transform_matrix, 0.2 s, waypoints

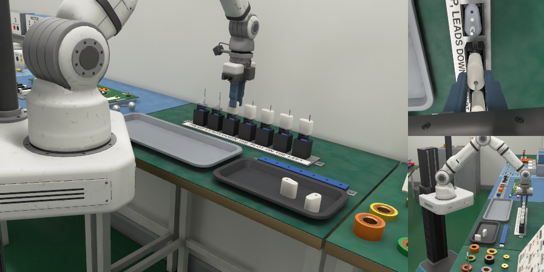R 516 360 910, -1 1 -100, 79 61 0, 21. Base. Camera 97 -739 1212, 27 90 -33, 96 -26 7
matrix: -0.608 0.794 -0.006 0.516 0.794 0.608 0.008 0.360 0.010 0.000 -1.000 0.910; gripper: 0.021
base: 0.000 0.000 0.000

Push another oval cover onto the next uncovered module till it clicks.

matrix: -0.601 0.799 -0.009 0.516 0.799 0.601 0.006 0.360 0.011 -0.004 -1.000 0.908; gripper: 0.031
